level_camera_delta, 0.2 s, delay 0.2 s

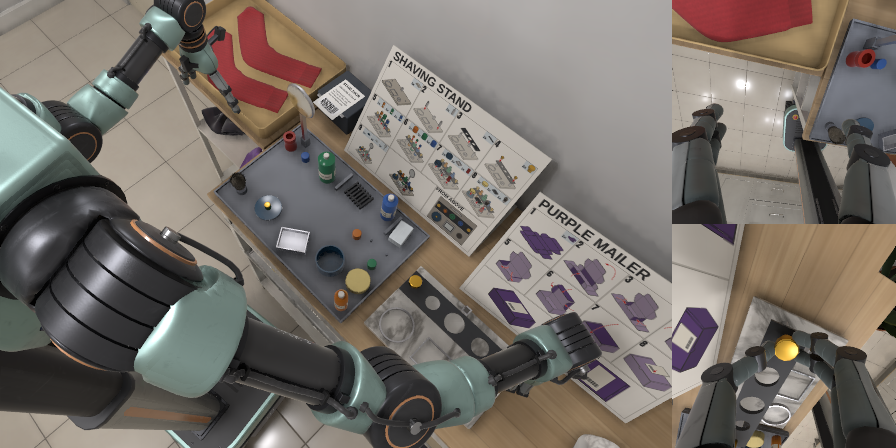R 338 930 115, -1 100 -3, -31 -3 -95, 17, tips 0 -17 145, 12 17 146, -12 17 146. L -292 843 722, 0 100 0, 79 0 -61, 126, tips 0 75 145, 12 -74 147, -12 -74 147. Base. Camera 1032, 0 91 41, 100 0 0

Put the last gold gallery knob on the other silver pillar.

R501501499500581500486t500504499i500497499m500497499 L500500500500500500500 B500500500
